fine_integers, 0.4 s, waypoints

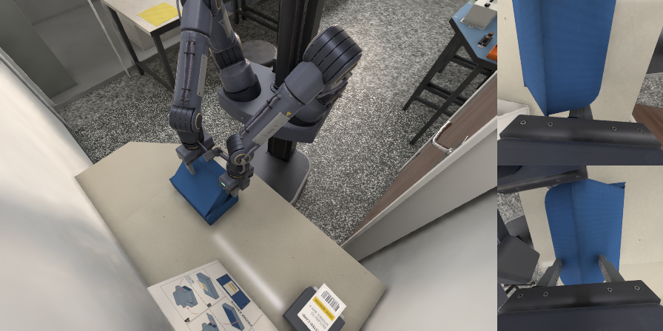R 474 -56 142, 1 0 -100, 97 -26 1, 70. L 489 84 84, 17 -6 -98, -95 25 -18, 0. Base. Camera 767 327 839, -45 -29 -85, -51 86 -3
47430,-5586,14153,24891,19076,66,7010,48906,8398,8360,-18426,24039,-2308,0,0,0,0

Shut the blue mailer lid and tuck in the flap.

47912,-5734,12746,23111,17692,2503,3998,48835,8721,7822,-18422,24034,-2101,0,13,-11,-4
